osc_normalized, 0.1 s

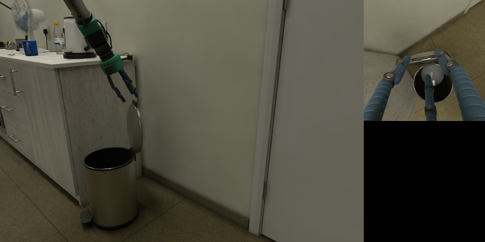R 948 349 648, 41 -15 -90, 12 -97 22, 64. Camera 219 -648 924, 70 64 -32, 67 -74 -1

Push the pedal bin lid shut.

[0.012, -0.005, 0.001, 0.000, 0.000, 0.000, -0.01]
